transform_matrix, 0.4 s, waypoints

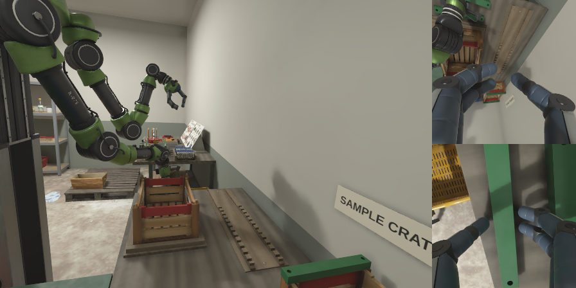R 447 253 18, 20 -7 -98, -10 -99 5, 37, tips 0 -28 145, 12 27 147, -12 27 147. L 500 336 471, 32 -43 -85, 95 21 24, 18, tips 0 18 145, 12 -17 146, -12 -17 146. Base. Camera 393 -850 490, 26 95 -18, 97 -25 6
right matrix: 0.974 -0.095 0.204 0.447 -0.082 -0.994 -0.070 0.253 0.209 0.051 -0.976 0.018; gripper: 0.037; thumb: 0.000 -0.028 0.145; index: 0.012 0.027 0.147; middle: -0.012 0.027 0.147
left matrix: -0.078 0.946 0.315 0.500 0.878 0.215 -0.428 0.336 -0.473 0.244 -0.847 0.471; gripper: 0.018; thumb: 0.000 0.018 0.145; index: 0.012 -0.017 0.146; middle: -0.012 -0.017 0.146
base: 0.000 0.000 0.000

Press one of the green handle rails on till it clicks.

right matrix: 0.974 -0.100 0.204 0.447 -0.087 -0.994 -0.073 0.254 0.210 0.053 -0.976 0.015; gripper: 0.033; thumb: 0.000 -0.025 0.145; index: 0.012 0.023 0.147; middle: -0.012 0.023 0.147
left matrix: -0.079 0.950 0.302 0.500 0.879 0.209 -0.428 0.337 -0.469 0.232 -0.852 0.470; index: 0.012 -0.016 0.146
base: 0.000 -0.001 0.000
